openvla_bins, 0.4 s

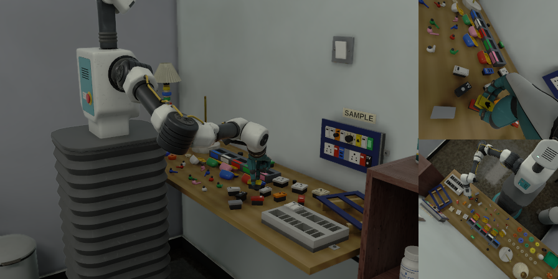R 162 147 1642, 0 96 27, 24 -26 93, 19, tips 16 29 124, 24 64 125, 6 63 125, -10 42 56, -22 41 51. Base. Camera 682, -1 -96 -27

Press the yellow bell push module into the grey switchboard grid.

163 135 102 130 209 151 12 128 128 128 128 128 128 128 128 128 128 128 128 128 128 128 128 128 128
